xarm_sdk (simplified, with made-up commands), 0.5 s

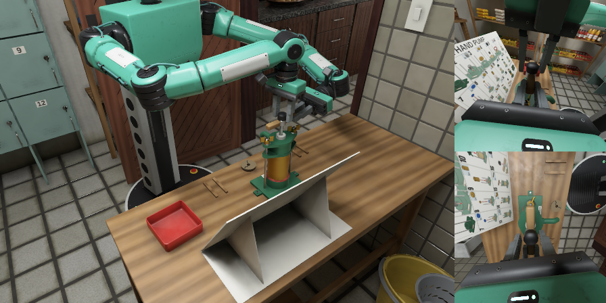R 675 0 281, 0 1 -100, -100 4 0, 39. L 683 46 260, -19 -95 -26, -98 19 0, 17. Base. Camera 1154 -720 768, -57 57 -59, 72 69 -3
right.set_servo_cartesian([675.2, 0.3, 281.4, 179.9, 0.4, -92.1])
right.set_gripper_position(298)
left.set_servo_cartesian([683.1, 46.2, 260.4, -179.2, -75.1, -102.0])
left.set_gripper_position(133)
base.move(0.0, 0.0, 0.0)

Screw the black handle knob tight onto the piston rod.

right.set_servo_cartesian([674.7, 0.8, 282.1, 180.1, 0.5, -27.5])
left.set_servo_cartesian([683.1, 46.2, 260.3, -179.1, -75.0, -102.1])
left.set_gripper_position(69)
base.move(-0.1, 0.0, 0.0)
